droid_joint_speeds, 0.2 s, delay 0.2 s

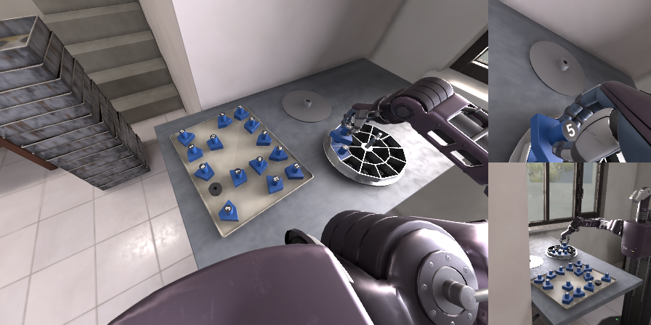R joints 114 111 -106 124 64 -71 40, 345 -455 138, 1 1 -100, 91 -41 0, 18, tips 12 24 105, 20 55 105, 5 54 106, -9 35 50, -18 35 45. Torso joints 623. Base. Head -20 57. Camera 115 -27 510, 51 -18 -84, -34 -94 0

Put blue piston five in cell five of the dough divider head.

[-0.35, 0.16, -0.16, -0.18, -0.28, 0.45, 0.27, 0.96, 0.000, 0.000, 0.000, 0.000, 0.000, 0.000, 0.000, 0.000, 0.000, 0.000, 0.000, 0.000, 0.000, 0.000, 0.000, 0.001, 0.000, 0.000, 0.00, 0.00, 0.00]
